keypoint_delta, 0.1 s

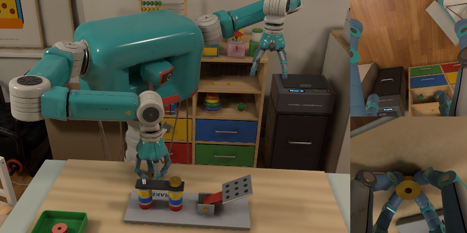R -71 662 828, -1 100 0, 33 0 -95, 23, tips 0 -18 121, 18 0 121, 0 18 121, -18 0 121. L 311 502 1196, 0 100 0, -86 0 -52, 126, tips 0 73 123, 73 0 123, 0 -73 123, -73 0 123. Camera 684, -1 50 87, 100 2 0

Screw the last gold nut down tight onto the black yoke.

R500495500504500486496500515t500510495i483500491m500484491r516500491 L500500500
